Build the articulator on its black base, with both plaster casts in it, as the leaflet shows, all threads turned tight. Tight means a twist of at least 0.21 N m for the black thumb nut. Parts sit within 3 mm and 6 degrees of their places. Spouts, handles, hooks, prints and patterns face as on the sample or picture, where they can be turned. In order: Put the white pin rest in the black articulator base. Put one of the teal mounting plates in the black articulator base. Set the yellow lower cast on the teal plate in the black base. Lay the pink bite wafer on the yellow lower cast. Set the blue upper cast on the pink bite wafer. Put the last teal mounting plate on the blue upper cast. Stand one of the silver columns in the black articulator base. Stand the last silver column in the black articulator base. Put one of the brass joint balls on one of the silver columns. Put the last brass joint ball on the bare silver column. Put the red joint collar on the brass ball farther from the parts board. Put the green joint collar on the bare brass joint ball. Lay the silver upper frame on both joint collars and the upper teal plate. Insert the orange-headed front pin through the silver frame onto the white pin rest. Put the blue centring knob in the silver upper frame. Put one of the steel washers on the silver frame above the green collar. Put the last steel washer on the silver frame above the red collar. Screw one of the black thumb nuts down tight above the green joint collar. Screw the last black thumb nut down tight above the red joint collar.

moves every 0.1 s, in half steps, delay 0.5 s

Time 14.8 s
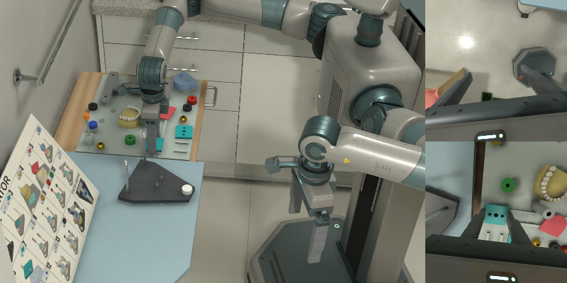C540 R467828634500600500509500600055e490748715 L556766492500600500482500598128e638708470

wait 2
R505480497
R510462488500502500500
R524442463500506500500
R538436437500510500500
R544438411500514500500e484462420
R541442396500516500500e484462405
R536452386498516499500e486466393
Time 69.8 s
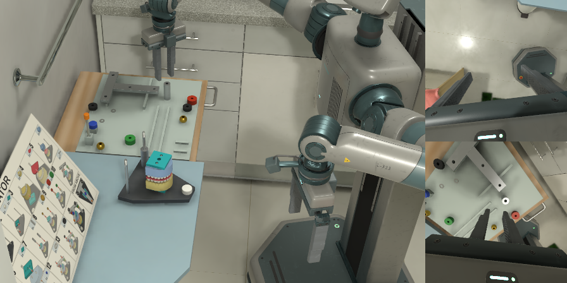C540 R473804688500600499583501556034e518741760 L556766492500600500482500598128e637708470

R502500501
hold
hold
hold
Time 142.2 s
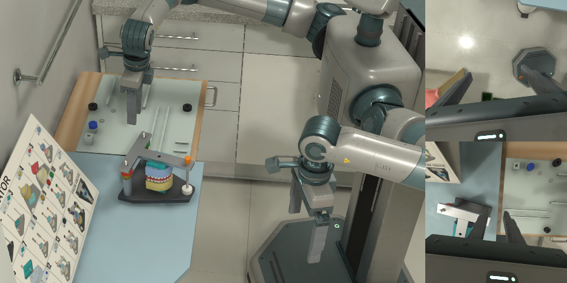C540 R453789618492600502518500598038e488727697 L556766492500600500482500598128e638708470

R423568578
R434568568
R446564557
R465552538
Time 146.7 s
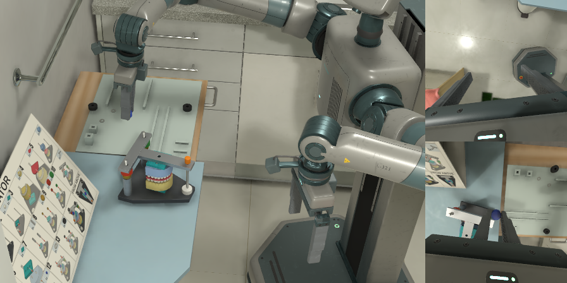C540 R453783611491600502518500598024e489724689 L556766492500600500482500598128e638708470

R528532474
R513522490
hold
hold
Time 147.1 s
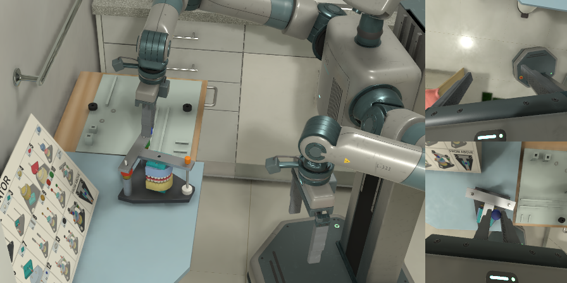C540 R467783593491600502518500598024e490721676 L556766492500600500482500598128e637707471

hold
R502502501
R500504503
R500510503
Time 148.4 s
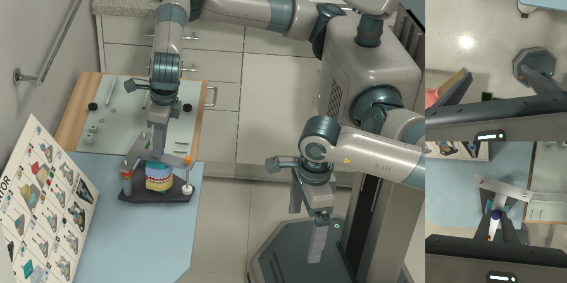C540 R474793586491600502518500598024e489726670 L556766492500600500482500598128e638707471

hold
hold
R502500504
hold
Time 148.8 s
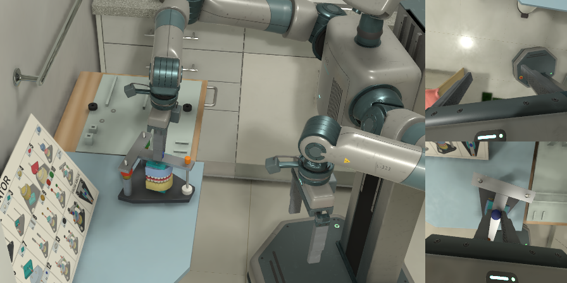C540 R473796586492600502518500598024e488728670 L556766492500600500482500598128e638707471

hold
hold
R500500503500500500511
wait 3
R503498503
hold
hold
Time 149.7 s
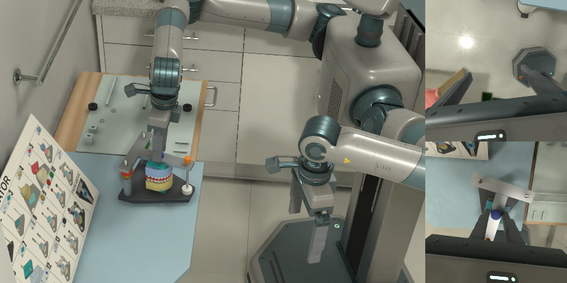C540 R473796586491600502518500598035e488728670 L556766492500600500482500598128e637707471

hold
R500468506
R495440515
R482424543
R470432575498500499500
R457460603500500497500
R450484617498500496500
R447508621
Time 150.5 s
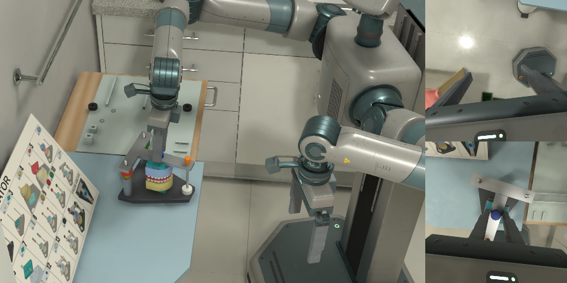C540 R473795587492600502518500598035e488727670 L556766492500600500482500598128e638707471

R447522621500500497493e501520598
R448530619500500497500
R448536619
R450542617500500497500
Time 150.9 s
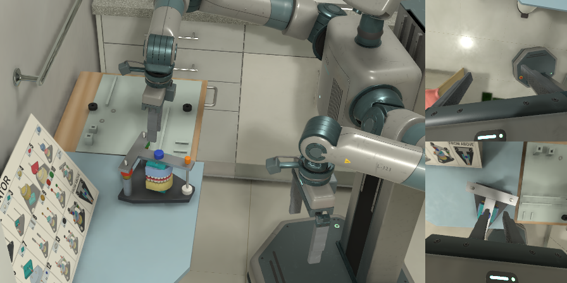C540 R469784596492600501518500598035e489722680 L556766492500600500482500598128e637707471

R450548617501500496500
R451550616
R451554613
R452556612501500498500
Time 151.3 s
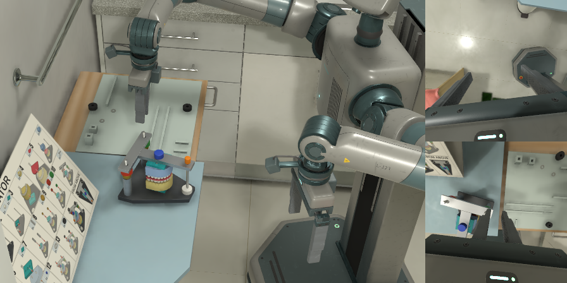C540 R459787616494600500518501598028e489725697 L555766492500600500482500598128e638708470

R453560610500500497500
R453562610e517536557
R453566607500500497500e515534547
R454570603
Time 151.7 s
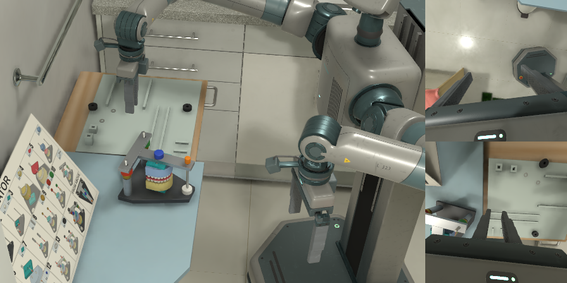C540 R451795636496600500518500598028e491732712 L556766492500600500482500598128e638708470

R459574597500500497500
R465574584
R471566568
R482554545
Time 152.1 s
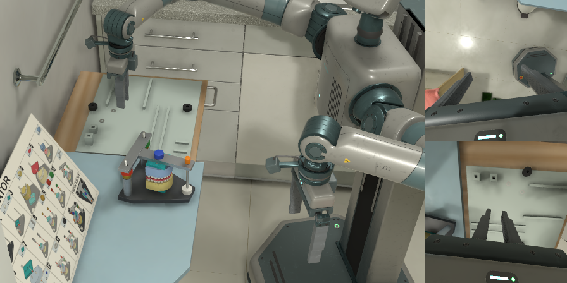C540 R442805655498600500518500598028e493739724 L556766492500600500482500598128e638708470

R491540526
R495522512
R500510506
hold
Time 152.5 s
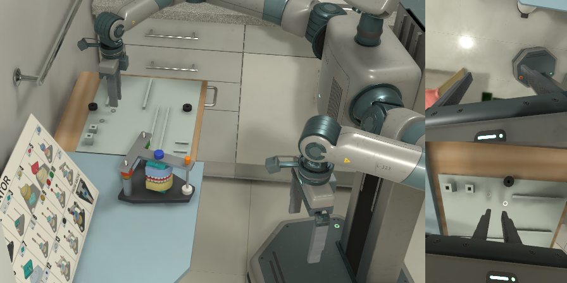C540 R435817671500600500518500598028e496745730 L556766492500600500482500598128e638708470

hold
R502498501
hold
hold
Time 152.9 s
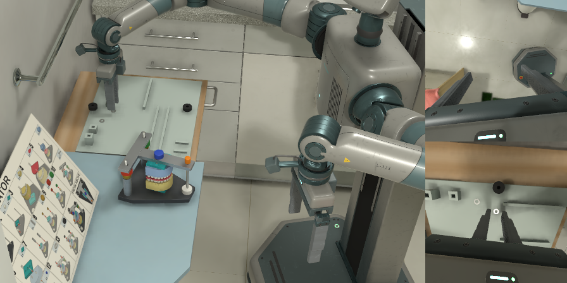C540 R432825677500600500518500598028e497750732 L555766492500600500482500598128e638708470

hold
R501496498
hold
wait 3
R502510501
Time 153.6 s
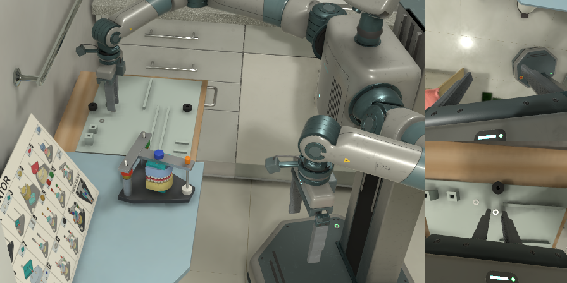C540 R432826677500600500518500598028e497750732 L555766492500600500482500598128e638708470

R502520501
R502526501
R502522501
R502514501
hold
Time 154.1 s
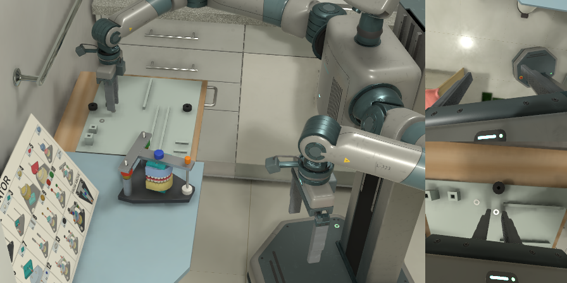C540 R432826677500600500518500598028e497750732 L556766492500600500482500598128e638708470

hold
R502500501500500500472
hold
hold
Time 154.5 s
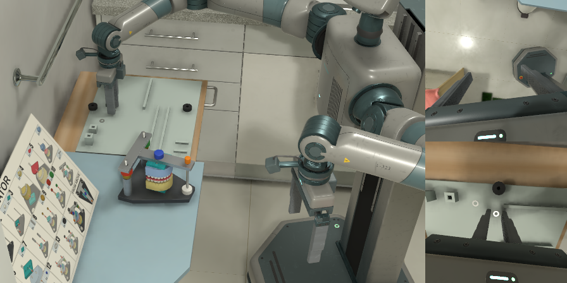C540 R432829677500600500518500598028e496752732 L555766492500600500482500598128e638708470

hold
hold
hold
R505480494
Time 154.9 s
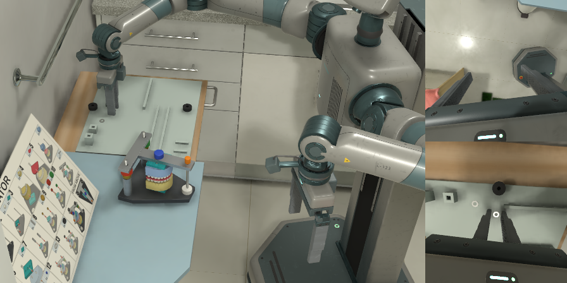C540 R432830677500600500518500598014e496752732 L556766492500600500482500598128e638708470

R510456482
R521428454
R533414428
R542410404
R546412394e479452445
R549416390e480450441
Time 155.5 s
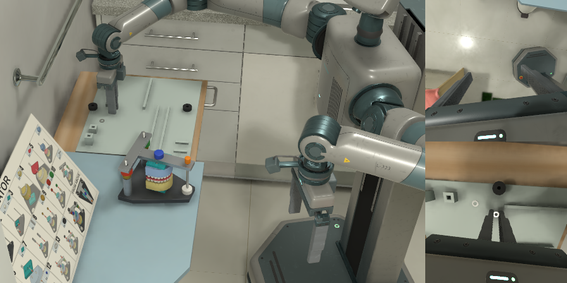C540 R432829676500600500518500598014e496752732 L555766492500600500482500598128e638708470

R551418388e479450432
R552422387
R553426385
R552430384498500499500
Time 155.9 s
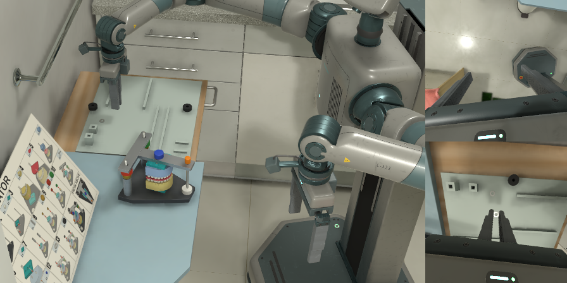C540 R437815664499600500518500598014e495746728 L556766492500600500482500598128e638708470

R552434381
R553440379
R554446378
R552458387e494468405
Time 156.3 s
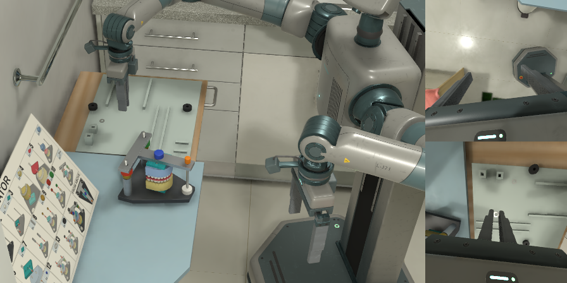C540 R445802645499600501518500598014e492737718 L556766492500600500482500598128e638708470

R546476400
R534498426
R522514456
R511516481
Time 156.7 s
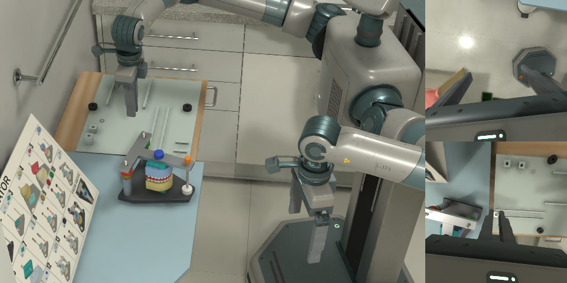C540 R454791624500600500518500598014e489731704 L556766492500600500482500598128e638708471

hold
hold
hold
hold
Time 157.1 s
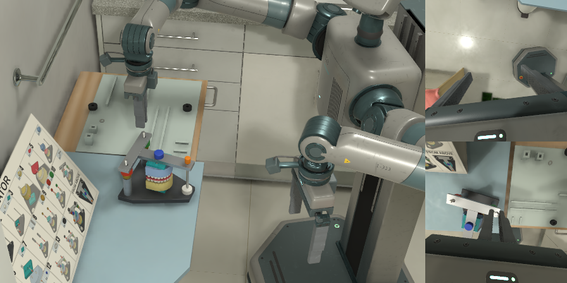C540 R461787607500600500518500598014e488726689 L556767492500600500482500598128e638708471

hold
hold
hold
R502500504
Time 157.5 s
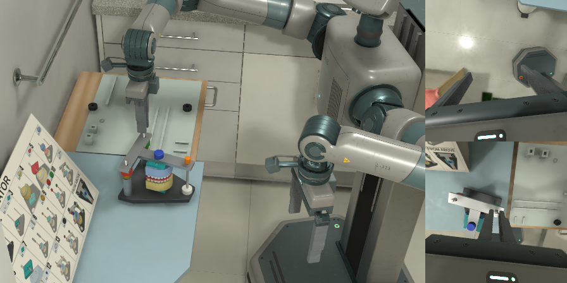C540 R462789606500600500518500598014e488727687 L556766492500600500482500598128e638707471

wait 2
R502502504
R505504504
R505508504
R503512503
R502512501
R502512501
hold
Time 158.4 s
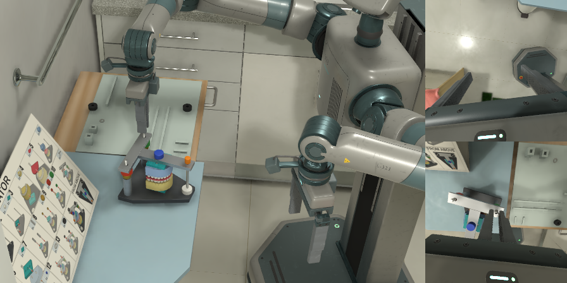C540 R462790606500600500518500598014e488728687 L556766492500600500482500598128e638708471

hold
hold
hold
R502508504
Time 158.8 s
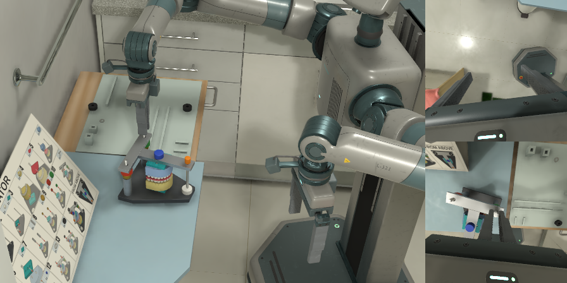C540 R462792606500600500518500598014e487729687 L556766492500600500482500598128e638708471

R502518504
R502522504
R502518501
R502510501
R502506501500500500511
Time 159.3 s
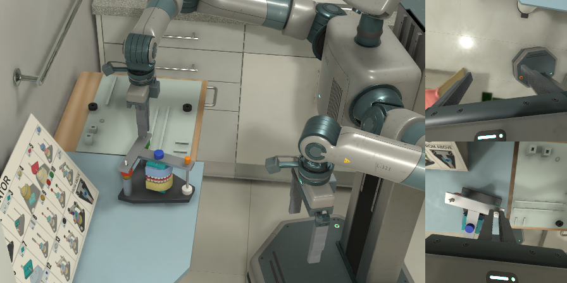C540 R462793606500600500518500598014e487729687 L556766492500600500482500598128e638708471

hold
R502502504
hold
hold
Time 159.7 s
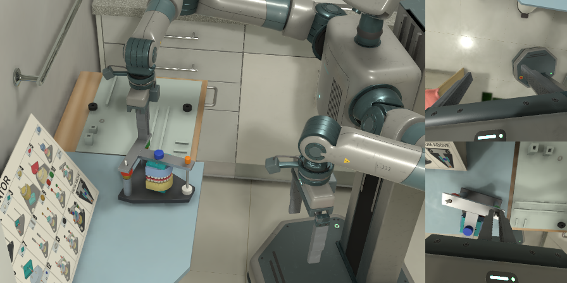C540 R462796606500600500518500598014e487731688 L556766492500600500482500598128e638708471

hold
hold
R502470504
R497442510
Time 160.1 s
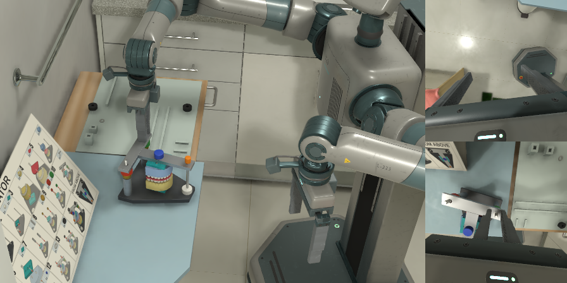C540 R462796606500600500518500598025e487731688 L556766492500600500482500598128e638708471

R479434537499500502500
R456454570500500503500
R438494597502500504500
R429524608
R428548609502500504500e504528569
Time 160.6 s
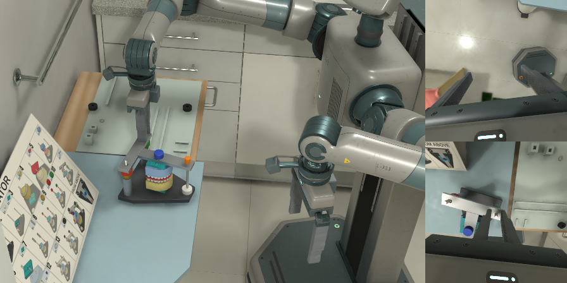C540 R462796606500600500518500598025e487731688 L556767492500600500482500598128e638708471

R431560609502500504503
R432566608500500506500
R434568604500500506500
R433572603
